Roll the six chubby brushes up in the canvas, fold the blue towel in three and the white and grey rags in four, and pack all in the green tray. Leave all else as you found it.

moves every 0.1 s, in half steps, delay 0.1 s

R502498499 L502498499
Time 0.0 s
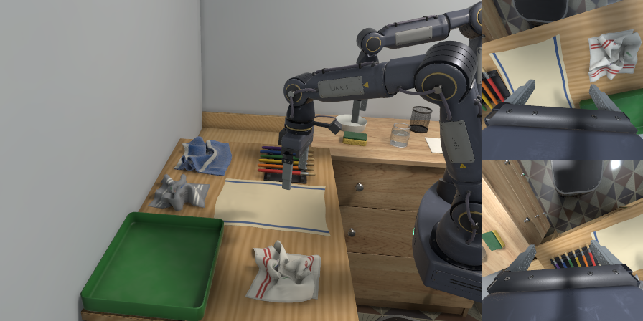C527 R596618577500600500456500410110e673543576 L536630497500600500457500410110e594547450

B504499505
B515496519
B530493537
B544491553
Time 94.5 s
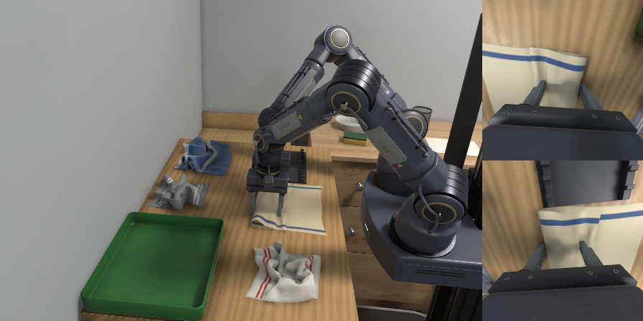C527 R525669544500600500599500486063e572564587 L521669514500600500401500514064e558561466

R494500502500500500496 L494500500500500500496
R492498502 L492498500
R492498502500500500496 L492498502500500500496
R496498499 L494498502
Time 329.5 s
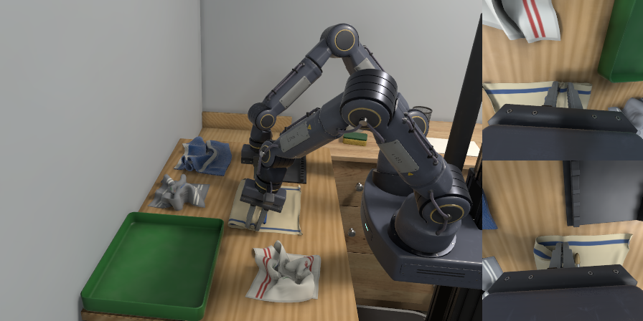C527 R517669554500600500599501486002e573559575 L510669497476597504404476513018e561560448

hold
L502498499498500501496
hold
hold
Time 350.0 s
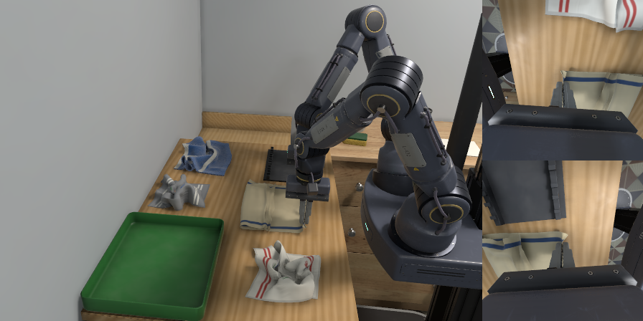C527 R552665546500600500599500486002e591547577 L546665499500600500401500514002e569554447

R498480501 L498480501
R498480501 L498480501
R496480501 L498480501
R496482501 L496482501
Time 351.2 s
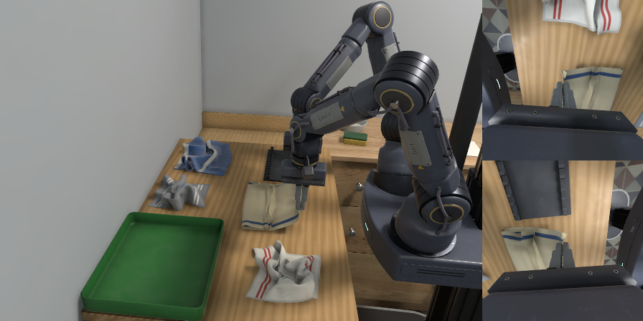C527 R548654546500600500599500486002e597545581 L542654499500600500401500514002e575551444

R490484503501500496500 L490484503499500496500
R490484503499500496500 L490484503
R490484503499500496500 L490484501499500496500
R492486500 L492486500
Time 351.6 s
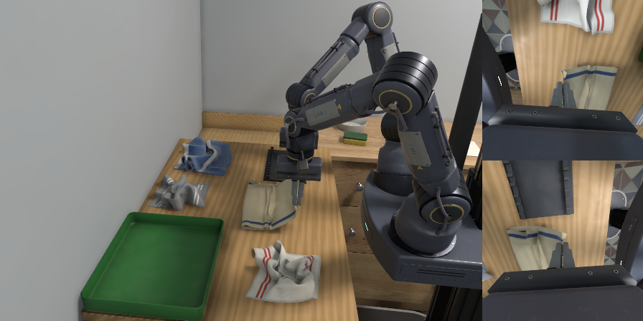C527 R545651547503600500599497486002e596545581 L540651500503600500401503514002e574551444

R492486500499500498500 L492486500499500498500
R494488502499500496500 L494488502499500498500
R494490502 L494490502499500498500
hold
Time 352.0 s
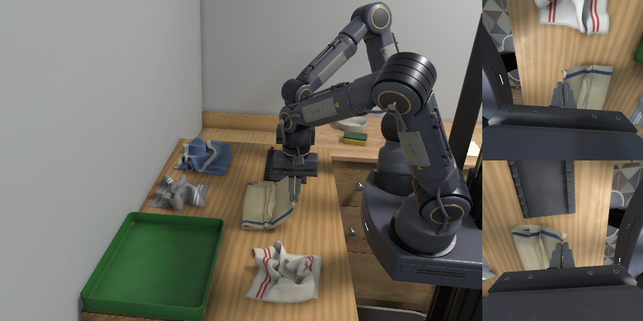C527 R543648547505600499599495486002e596546581 L537648500505600499401505514002e574552444

R500498500 L500496500
hold
L502498501
hold
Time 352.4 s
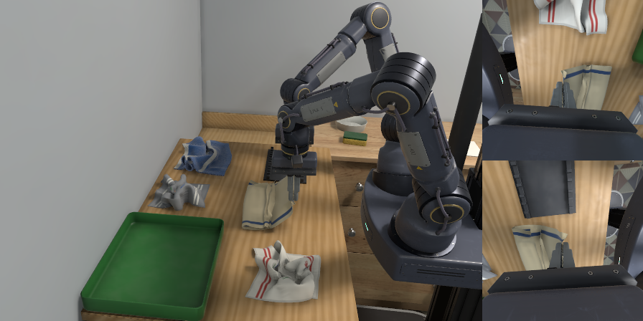C527 R543648547505600499599495486002e596546581 L537648500505600499401505514002e574552444

hold
R500496500 L500498500499500498500
R496494501499500498500 L496496501
R490492501499500496500 L490492501501500496500
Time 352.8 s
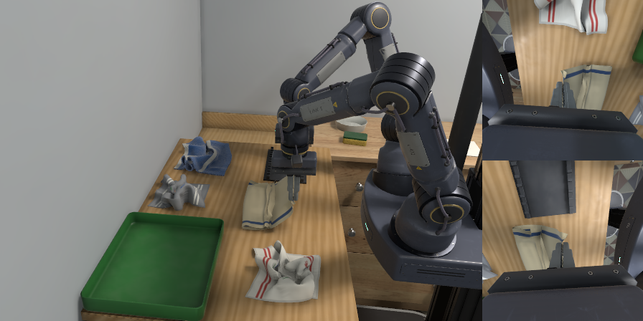C527 R543648547505600499599495486002e595546581 L537648500506600499401506514002e573552444

R484490502500500492500 L484490502500500494500
R480488503500500492500 L478488502500500492500
R476486504499500490500 L476486504497500490500e470520504
R474488505497500490500 L476488504497500490500
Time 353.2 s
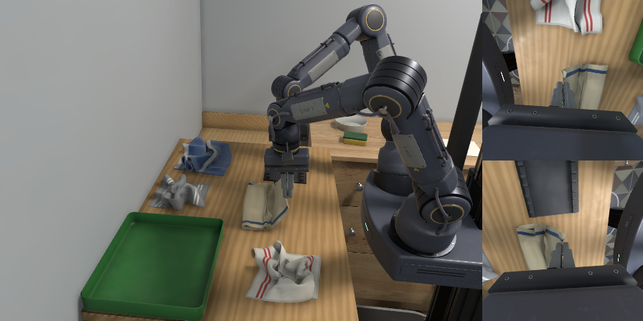C527 R538646548511599499598489486002e591548581 L532646501511599498402511514002e569555445

R472490503497500490500 L472490503497500490500
R474494503499500490500 L472494503499500490500
R474496503499500490500 L474496503499500490500
R472498503499500490500 L474496503499500490500
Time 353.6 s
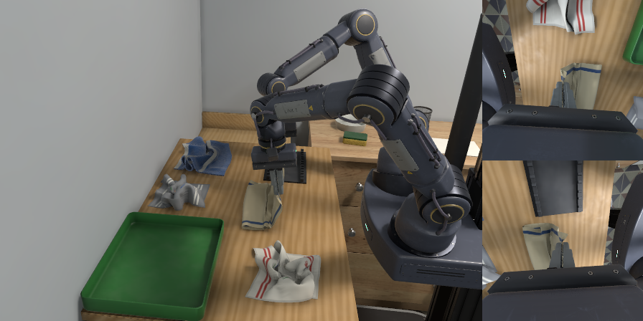C527 R532644549519598497597481486002e585551580 L526644502519598497403519514002e562559447

R472498503499500490500 L472498503497500490500
R472500505499500490500 L472500503497500490500
R472502505497500490500 L472502505499500490500
R474506503498500492500 L474506505499500490500
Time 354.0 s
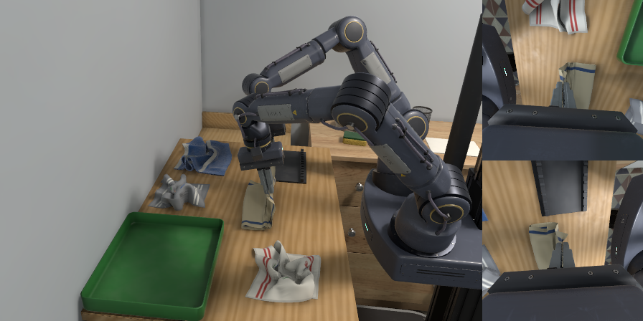C527 R526644550526597497596474486002e579555579 L521644502525597496404526514002e558563450

R474508503500500492500 L474508505498500492500
R474510503500500492500 L474510503498500492500
R474512505498500492500 L474510503500500492500
R474512505498500492500 L474512503500500492500
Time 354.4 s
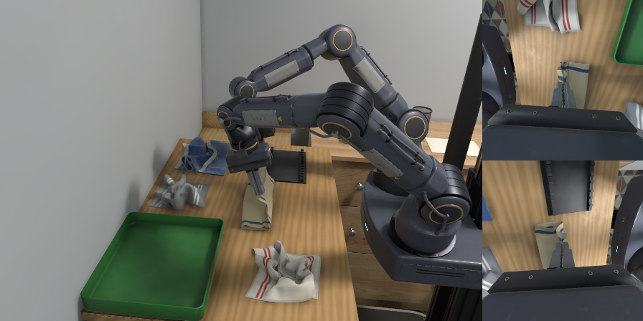C527 R520646550532595496594468486002e572561577 L515646503532595495406532514002e552568454

R474510503500500492500 L474510505498500492500
R478512502500500492500 L478512504498500492500
R482514503 L482512503
R485514504499500496500 L484514502499500496500
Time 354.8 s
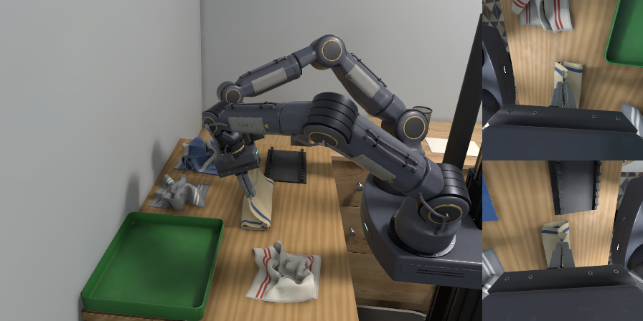C527 R515649551537593495592462487002e565568575 L509649504537593495408538513002e546575458

R485512504 L486514502
R486514502499500498500 L486516502499500498500
R486514502499500498500 L486514502499500498500
R488516501499500496500 L486514502499500496500
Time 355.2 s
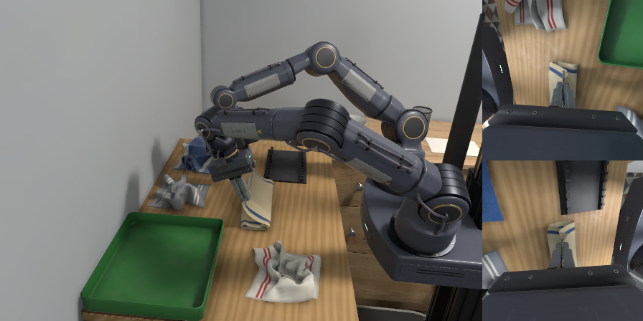C527 R511652552539592494591461487002e561573575 L506652505539592494409539513002e543579461

R486516504 L486516502
R486516502499500498500 L486516502501500498500
R486516502501500498500 L488516503
R488514501500500500500 L488514501
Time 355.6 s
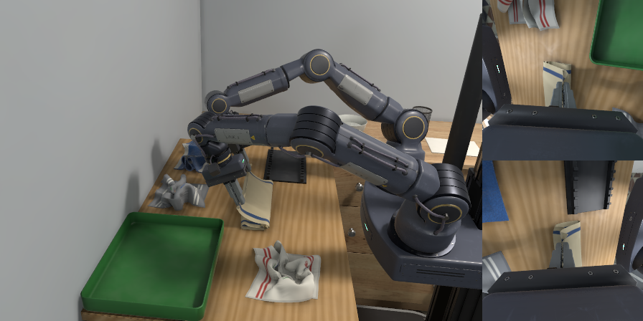C527 R508656552541591494590458487002e557579573 L502656505541591494410541513002e540585464

R488514503501500504500 L488514501499500504500
R488514503500500508500 L488514501500500508500
R490514501503500510500 L488514503501500510500
R488514501501500510500 L490514501502500508500
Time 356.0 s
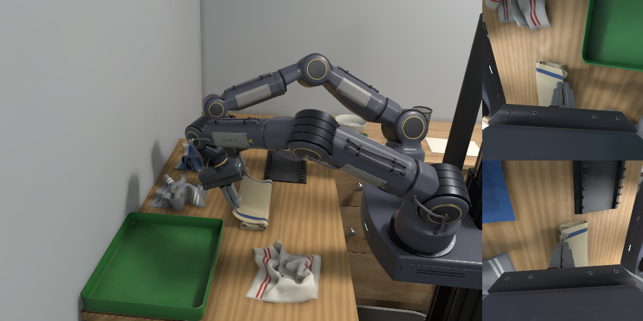C527 R505660553537593495592462487002e556581573 L499659506537593495408537513002e539586464

R488514501500500508500 L490514503502500508500
R490514503500500508500 L490514501500500508500
R492512502502500508500 L492512502500500508500
R496506501502500506500 L494506502
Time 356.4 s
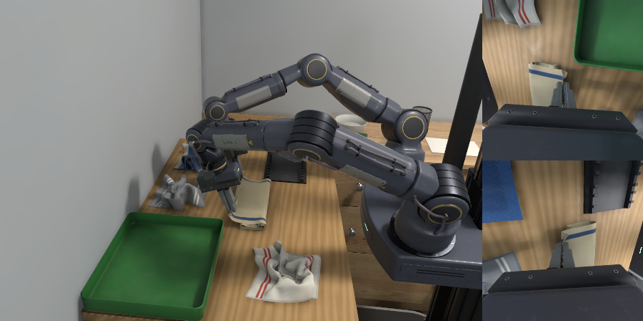C527 R502663553532595495594468486002e556581573 L497663506532595495406532514002e539586464

R498504501 L498502501501500504500
L500502500
hold
hold
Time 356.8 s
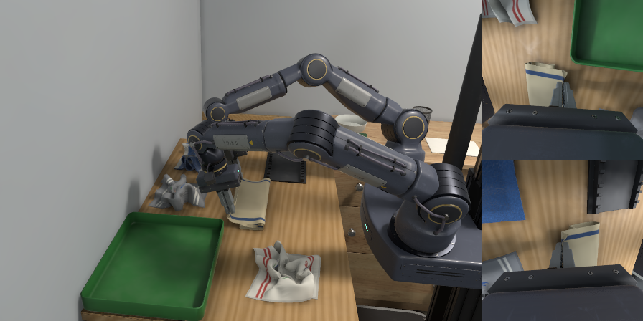C527 R502663553531595496594469486002e556581573 L496663506530595496406531514002e539586464

hold
R502498499
R502498499501500502538
hold
R500496500502500506500
R500492500501500510500
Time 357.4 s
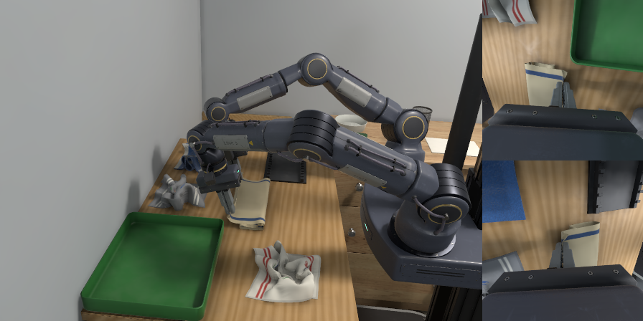C527 R502663553530595496594470486006e556580573 L496663506530595496406531514002e539586464

R500490500502500514500
R501492502501500512500
R500494500500500508500
hold
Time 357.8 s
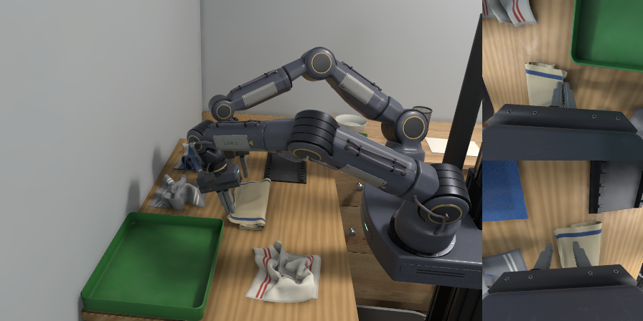C527 R501662553522597497596478486040e559576574 L496663506530595496406531514002e539586464

R500498500501500502500
hold
hold
R504494499501500502500
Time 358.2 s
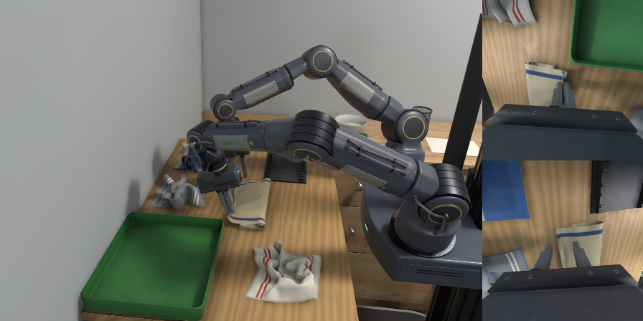C527 R501662553520598497597479486040e559575574 L496663506530595496406531514002e539586464

R506488498502500506500 L502498499501500502500
R507478496501500510500 L502500499502500506500
R508472492502500514500 L502502499500500508500
R518472483502500516500 L502502499501500510500
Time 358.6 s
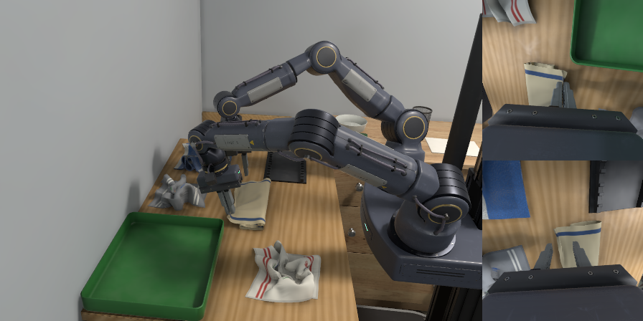C527 R502658552514599498598486486040e563570574 L496664506527596496405528514002e540585463

R529478478502500516500 L504504501501500512500
R536484474502500516500 L504504499503500512500
R538490473502500514500 L504502499503500510500
R540502471501500510500e529470486 L504504499501500510500
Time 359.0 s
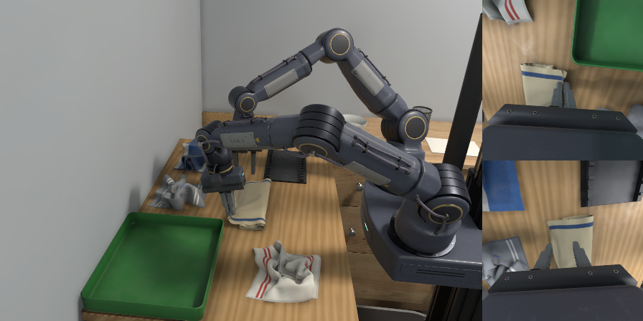C527 R507655548504600500599496486040e569563574 L496665506521598497403521514002e542582461

R538512471500500506500 L504504501501500510500
R531516475 L504504501
R526518481 L504504499501500504500
R517514487 L504502499501500504500
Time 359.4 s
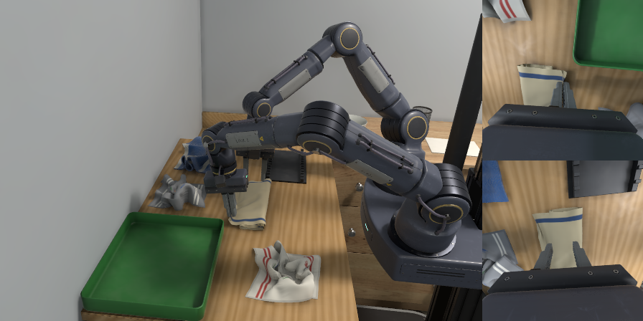C527 R514658542500600500599500486040e574558571 L497666506516599498402516514002e543580459

R512508491 L502500499
hold
hold
R502500501
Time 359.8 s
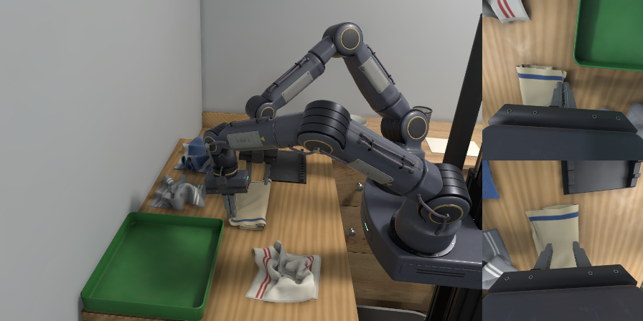C527 R516659540500600500599500486040e574558570 L497666506514599498402514514002e543579459

hold
R502500501501500502540
R500500500501500502540
R500500500500500500540
R502500499500500500540
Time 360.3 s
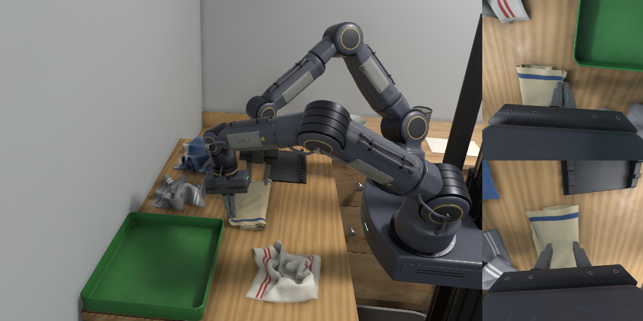C527 R516660540500600500599500486040e574558570 L497666506514599498402514514002e543579459

R502498501500500500539
hold
hold
hold
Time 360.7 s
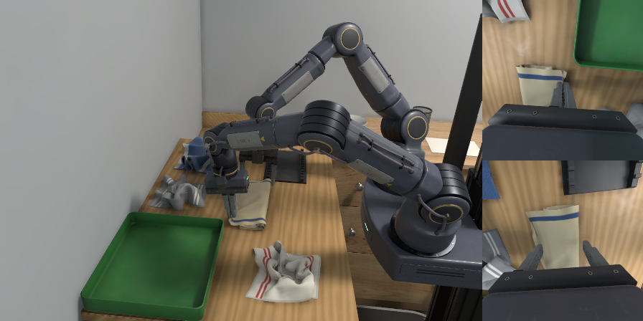C527 R516660541500600500599500486080e574558570 L497666506514599498402514514002e543579459

hold
hold
R502500499
R502502499
R502504499
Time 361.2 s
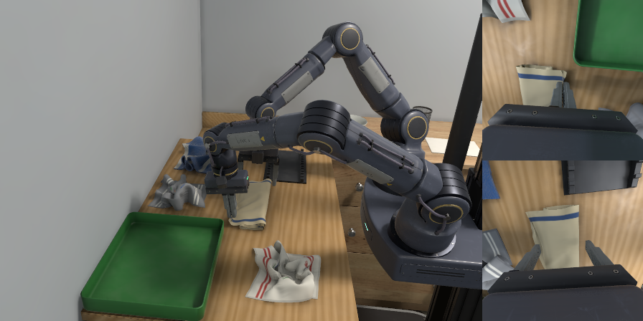C527 R516660540500600500599500486090e574558570 L497666506514599498402514514002e543579459

R502504499
R502504501
R502504501
hold
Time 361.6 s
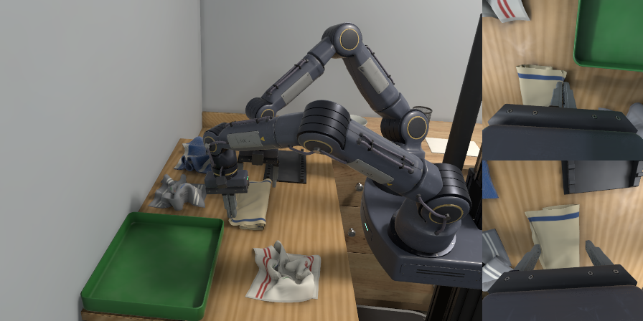C527 R516661540500600500599500486090e574558570 L497666506514599498402514514002e543579459

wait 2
R502500499
R502504499
R502508499
R501512502
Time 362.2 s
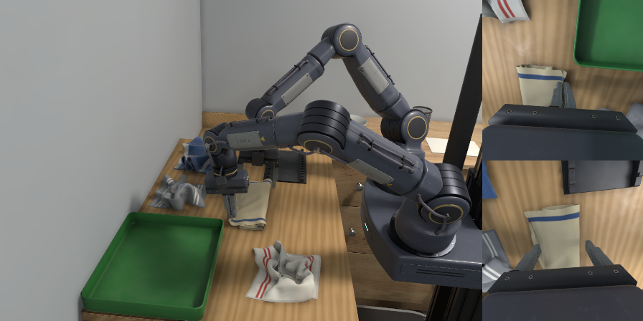C527 R516662540500600500599500486090e573559570 L497666506514599498402514514002e543579459

R501516502
R502518499
R502520499
R502520499
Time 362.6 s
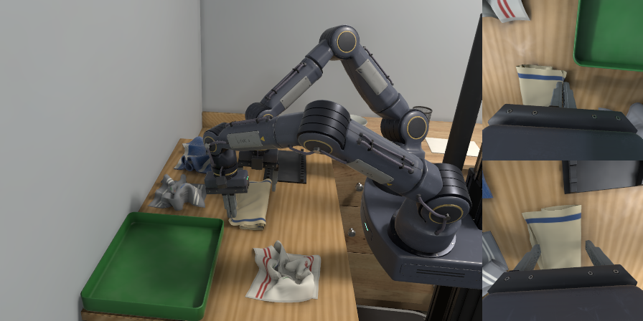C527 R515665540500600500599500486090e572560569 L497666506514599498402514514002e543579459

R500518500
R500514500
R502510501
R502506501
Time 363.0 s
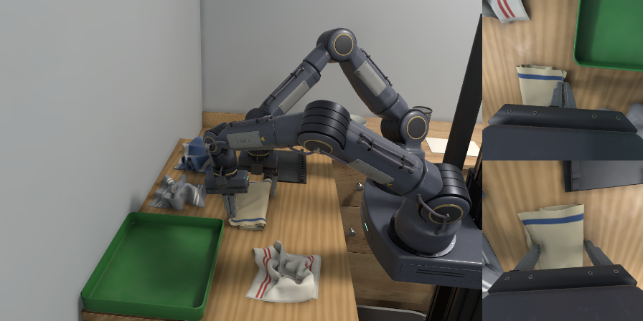C527 R515669540500600500599500486090e570562569 L497666506514599498402514514002e543579459

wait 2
R502498499
hold
R502498499500500500497 L502498501498500501508
hold
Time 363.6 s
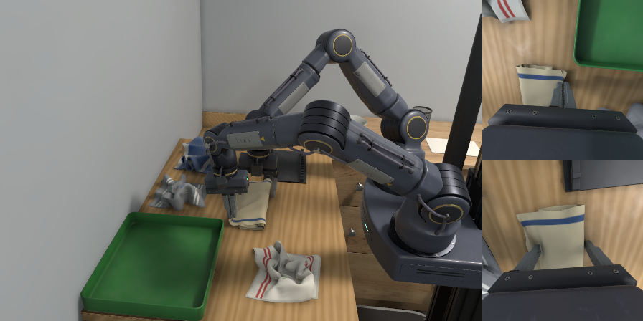C527 R515670541500600500599500486090e570562569 L497666506514599498402514514002e543579459

hold
L502500499
R502500499500500500497
hold
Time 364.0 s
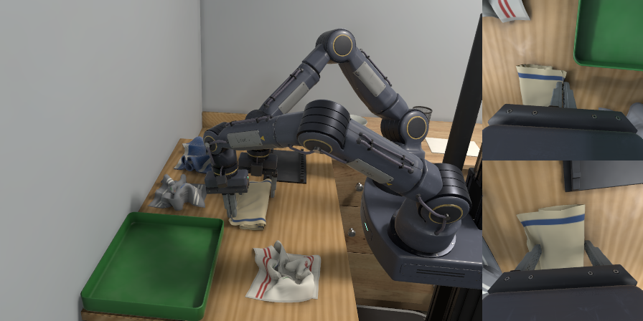C527 R515670541500600500599500486087e570562569 L497666506514599498402514514003e543579459

R502498499500500500497
hold
R502498501500500500497
hold
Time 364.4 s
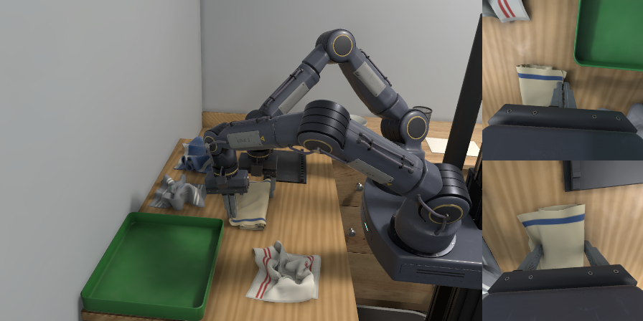C527 R515670540500600500599500486078e570562569 L497666506514599498402514514003e543579459

R502498501500500500497
hold
R502500499500500500497
hold
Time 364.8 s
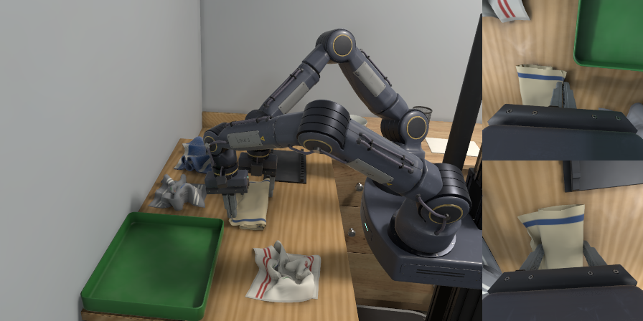C527 R515670541500600500599500486075e570562569 L497666506514599498402514514003e543579459

R502498499501500502497
hold
R502498499500500500497
hold
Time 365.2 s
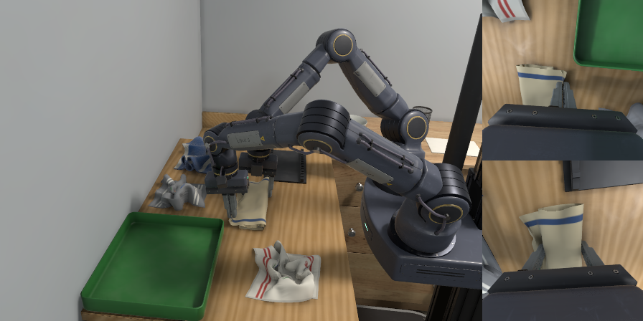C527 R515670540500600500599500486067e570562569 L497666506514599498402514514003e543579459

R502500499500500500497
hold
R502500501500500500497
hold
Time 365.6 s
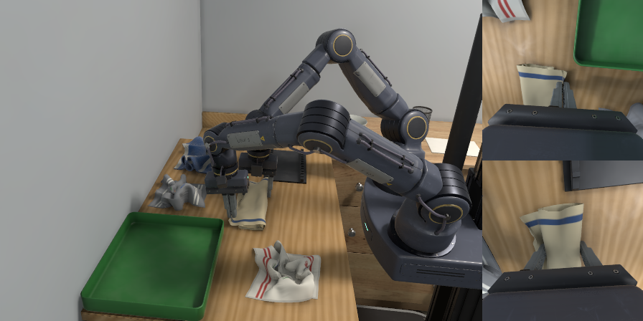C527 R515670540500600500599500486064e570562569 L497666506514599498402514514003e543579459

hold
hold
hold
hold
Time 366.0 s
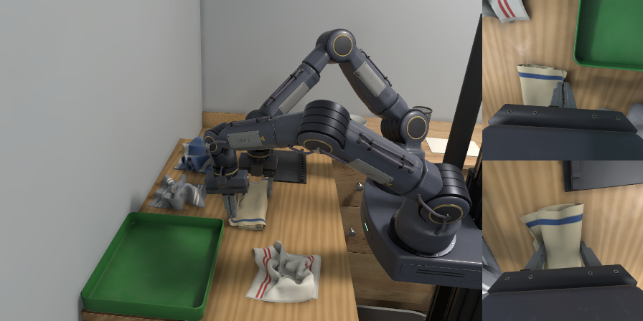C527 R515670540500600500599500486064e570562569 L497666506514599498402514514003e543579459

hold
hold
R502498499500500500497
hold
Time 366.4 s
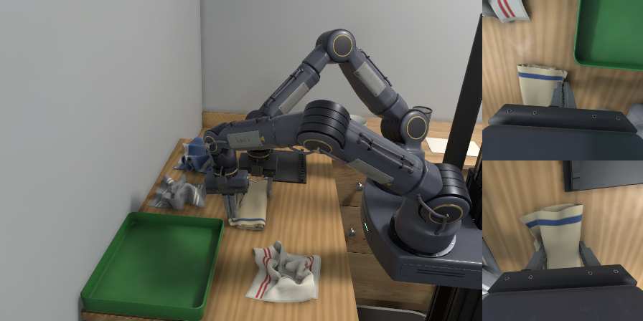C527 R515670541500600500599500486062e570562569 L497666506514599498402514514003e543579459

hold
R500498500500500500497 L504498499501500502500
hold
R502498501500500500497
